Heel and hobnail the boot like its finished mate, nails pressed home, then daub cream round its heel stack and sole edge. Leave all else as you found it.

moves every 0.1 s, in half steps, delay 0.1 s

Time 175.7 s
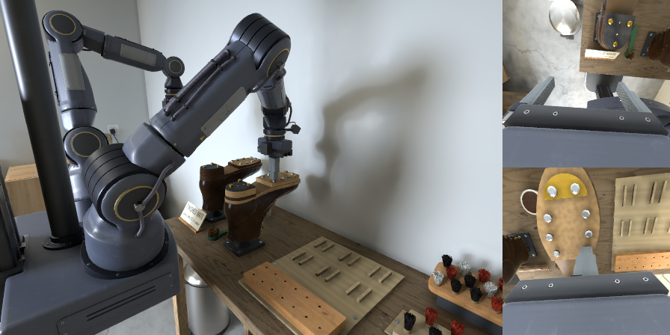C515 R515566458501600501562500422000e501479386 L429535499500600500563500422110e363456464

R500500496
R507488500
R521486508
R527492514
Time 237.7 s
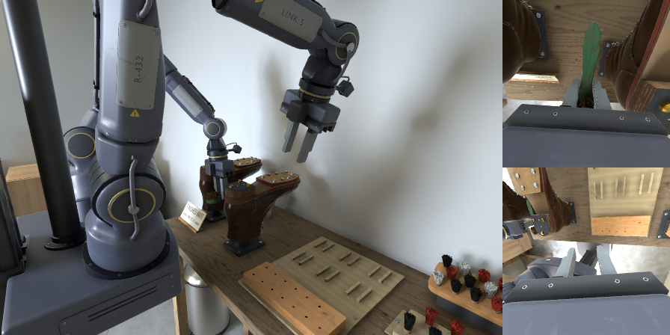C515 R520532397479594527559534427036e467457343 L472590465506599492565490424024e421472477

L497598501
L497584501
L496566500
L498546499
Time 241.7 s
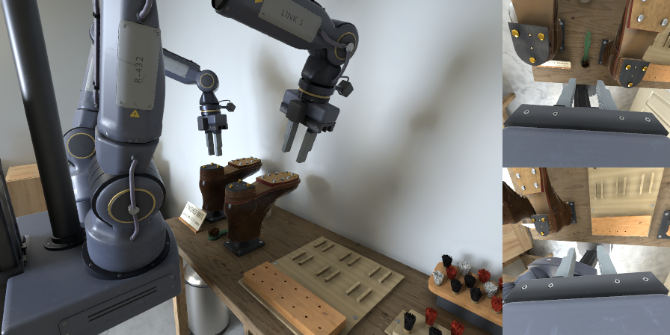C515 R520532397479594527559534427036e467457343 L467546471507599493564490424036e390459472

L496476502
L497490501
hold
hold
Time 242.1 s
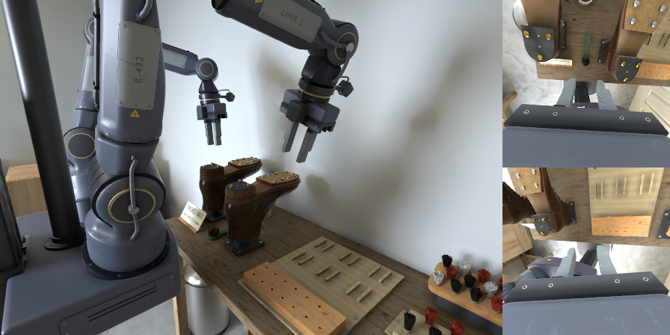C515 R520532397479594527559534427036e467457344 L466540471507600492564490424036e388458471

hold
hold
hold
L497500501
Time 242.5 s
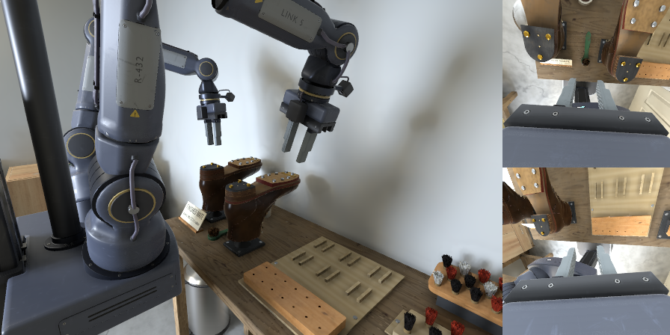C515 R520532397479594527559534427036e467457344 L466540471507600493564490424036e388458471

hold
hold
hold
hold
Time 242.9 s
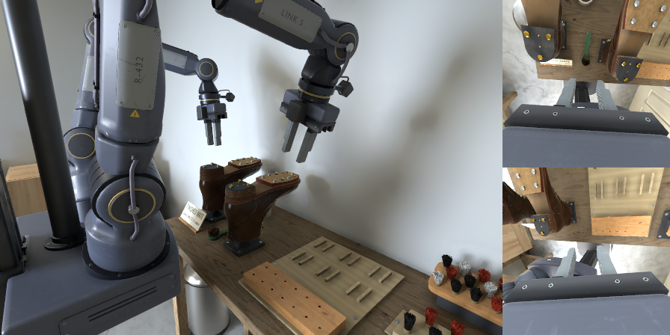C515 R520532397479594527559534427036e467457344 L466540472507600493564490424036e388458472

hold
hold
hold
hold
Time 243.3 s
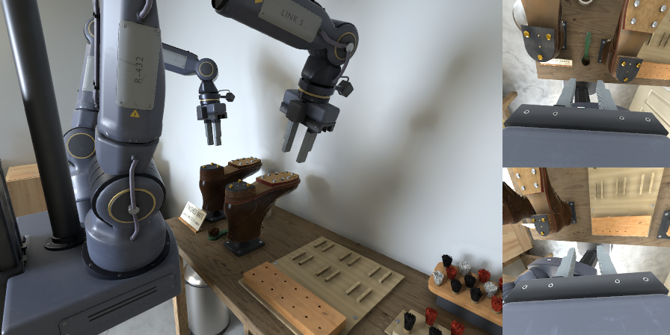C515 R520532397479594527559534427036e467457344 L466540472507600493564490424036e388458472

hold
hold
hold
hold
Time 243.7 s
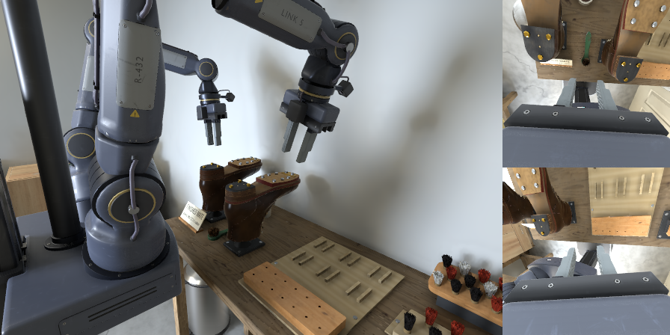C515 R520532397479594527559534427036e467457343 L466540472507600493564490424036e388458472

hold
hold
hold
hold
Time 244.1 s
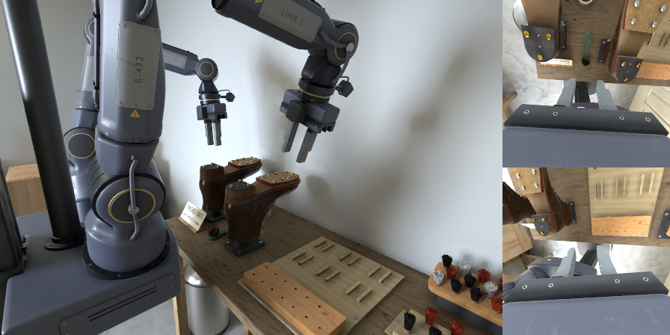C515 R520532397479594527559534427036e467457343 L466540472507600493564490424036e388458472

done
